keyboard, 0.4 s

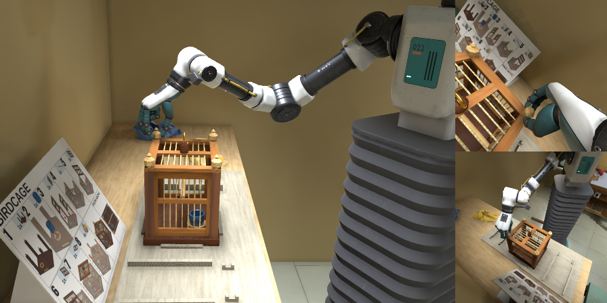R -180 378 1151, 0 100 0, -94 0 -33, 16, tips 15 32 124, 25 63 125, 6 63 125, -9 40 58, -21 40 53. Base. Camera 621, 2 34 94, 100 -5 0

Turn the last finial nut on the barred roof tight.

> a1 e44 x15 thumb 0 -7 2 index 1 3 1 middle -1 3 1 ring -1 2 -1 little 0 1 -1
